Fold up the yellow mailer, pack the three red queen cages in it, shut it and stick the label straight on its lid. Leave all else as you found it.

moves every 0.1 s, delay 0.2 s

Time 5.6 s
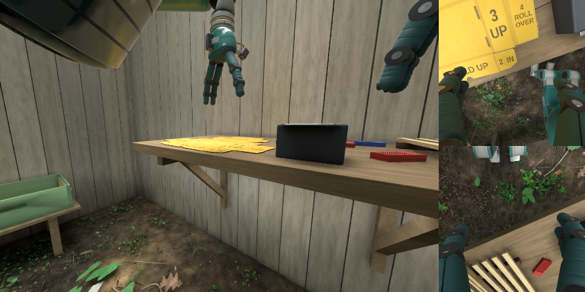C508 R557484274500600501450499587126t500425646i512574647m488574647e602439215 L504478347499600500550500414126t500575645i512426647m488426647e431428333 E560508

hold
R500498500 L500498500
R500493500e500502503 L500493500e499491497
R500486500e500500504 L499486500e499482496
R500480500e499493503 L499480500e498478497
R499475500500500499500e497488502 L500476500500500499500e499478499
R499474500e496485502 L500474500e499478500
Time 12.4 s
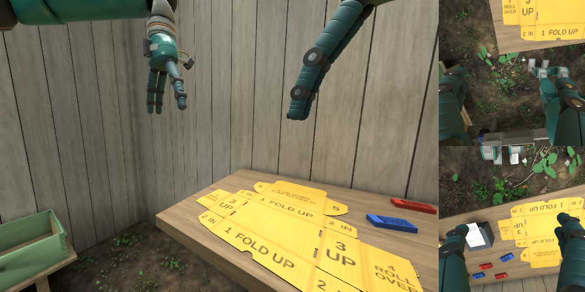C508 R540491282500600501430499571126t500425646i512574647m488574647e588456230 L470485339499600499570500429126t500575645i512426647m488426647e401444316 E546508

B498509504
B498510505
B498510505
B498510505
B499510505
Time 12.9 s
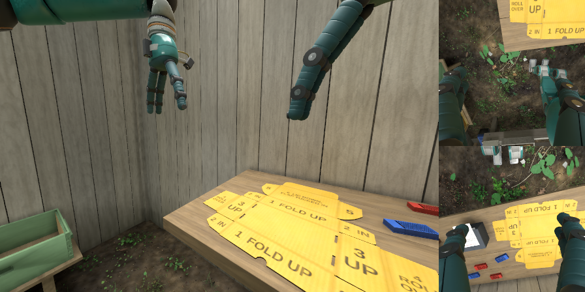C508 R540491282500600501430499571126t500425646i512574647m488574647e588456230 L470485339499600500570500429126t500575645i512426647m488426647e401444316 E546508

B499511506
B498511506
B498511505
B498510505
B498510505
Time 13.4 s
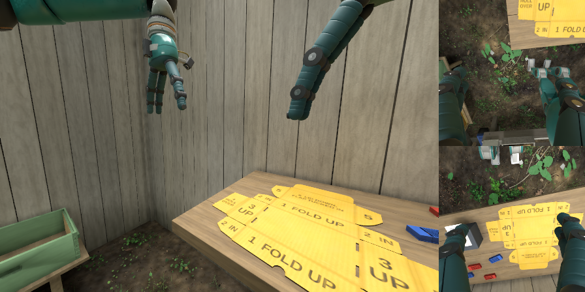C508 R540491282500600501430499571126t500425646i512574647m488574647e588456230 L470485339499600499570500429126t500575645i512426647m488426647e401444316 E546508

B498509505
B498509505
B499509504
B499509504
B499508504
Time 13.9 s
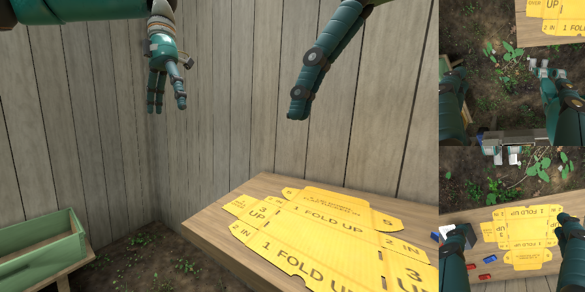C508 R540491282500600501430499571126t500425646i512574647m488574647e588456230 L470485339499600499570500429126t500575645i512426647m488426647e401444316 E546508

B499507504
B499506503
B499506503
B499505502
B499504502
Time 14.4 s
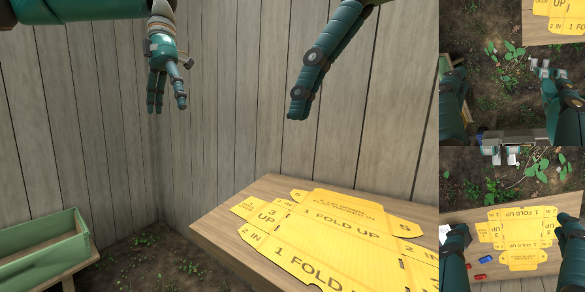C508 R540491282500600501430499571126t500425646i512574647m488574647e588456230 L470485339499600499570500429126t500575645i512426647m488426647e401444316 E546508

B499503501
B500502501
hold
hold
hold
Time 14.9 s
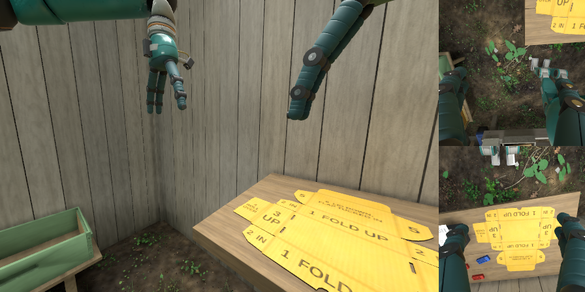C508 R540491282500600501430499571126t500425646i512574647m488574647e589456230 L470485339499600500570500429126t500575645i512426647m488426647e402444316 E546508

hold
hold
hold
hold
hold
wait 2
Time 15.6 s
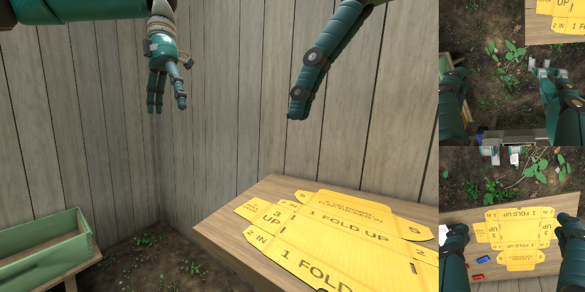C508 R540491282500600501430499571126t500425646i512574647m488574647e588456230 L470485339499600499570500429126t500575645i512426647m488426647e402444316 E546508

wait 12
B493502503
B481504509
B471506513
B470506513
B481504508
B492504504
